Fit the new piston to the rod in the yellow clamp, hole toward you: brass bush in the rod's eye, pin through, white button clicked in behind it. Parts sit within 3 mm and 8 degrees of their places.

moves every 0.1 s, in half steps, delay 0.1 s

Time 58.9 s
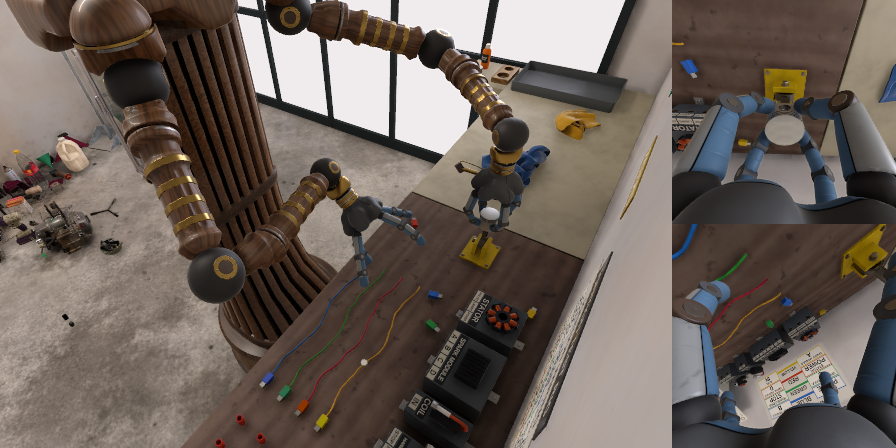C545 R521717434558572462565431468185t500399679i646500658m500604679r355500658e428653371 L594715459500600499482501598046t500533678i532500678m500467678r466500678e564631558

R477508436512498521500t500505500m500489500e458458455
R474510430515496523500t500505500m500489500e451456455
R473512428514496525500t500506500m500489500e452456458 Lt499487494i486500494m500518491r521501490
R475510428514496525500t500507500m500489500e458454462 Lt499487494
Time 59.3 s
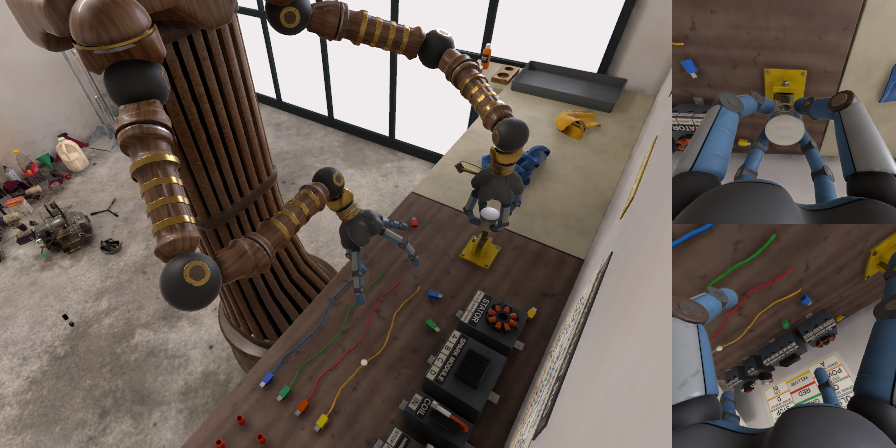C545 R517719421548583470575444464162t500408679i646500658m500589679r355500658e418645362 L594715458500600499482501598046t500533678i532500678m500467678r466500678e564631558

R475510428514496525500t500507500m500489500e463454469 Lt499487494
R475512428514498525500t500508500m500489500e468456472 Lt499487494r520501491
R475512428514498525500t500508500m500489500e473460476
R474512430514496525500t500508500m500489500e480464480 Lt499487494m500518492
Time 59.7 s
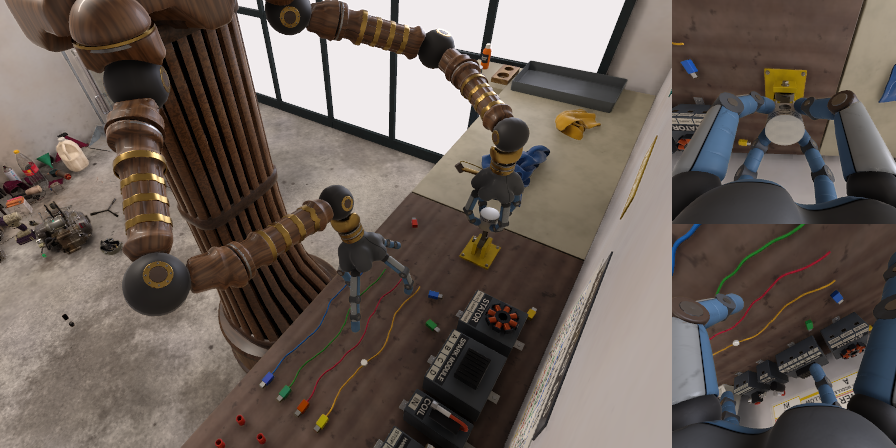C545 R511723406532593481584463461139t500417679i646500658m500576679r355500658e409636355 L594715458500600499482501598046t500533678i532500678m500467678r466500678e564631558

R475512432514496522500t500508500m500488500e486468485
R478514438512498521500t500508500m500488500e493476490 Lt499487494r521501490
R480518446510498517500t500508500m500488500e498488496 Lt499487494
R483522456506498512500t500511500m500487500e498496499 Lt499487494
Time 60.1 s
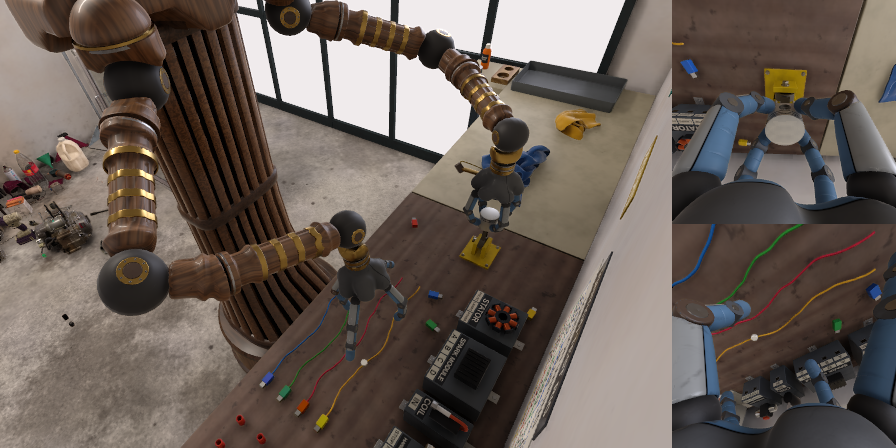C545 R505726391515598491590482461115t500427679i646500658m500562679r355500658e405629351 L594715458500600500482501598046t500533678i532500678m500467678r466500678e564631559

R484526461504500508500t500512500m500487499e502502501 Lt499487494
R485526462503500507500t500512500m500487493 Lt499487494
R485526462503498507500t500513500m500487488 Lt499487494r520501491
R486526465504498508500t500513499m500489486 Lt499487494
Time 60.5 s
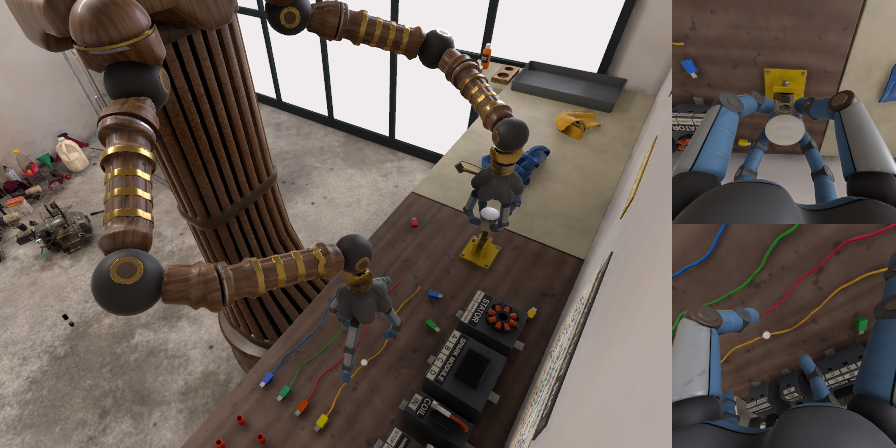C545 R502732382508600496592491461084t500442679i646500658m500545677r355500658e403628351 L594715458500600499482501598046t500533678i532500678m500467678r466500678e564631559

R486524465504500508500t500513494m500489491 Lt499487494r521502490
R486522465503500507500t500512489m500489496 Lt499487494
R487520471504500505500t500511487m500490498 Lt499487494
R490514480502500504500t500511490 Lt499487494r520501490
